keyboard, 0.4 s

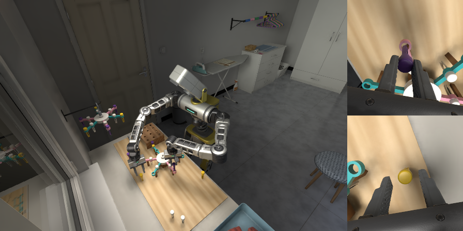R -289 1003 713, 11 97 -22, -90 0 -43, 42. L -52 943 733, 1 100 0, -100 1 -8, 22. Base. Camera 1113, -3 59 81, 100 6 0

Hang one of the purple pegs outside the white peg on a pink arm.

R> d1 f9 s1 L> f34 x8
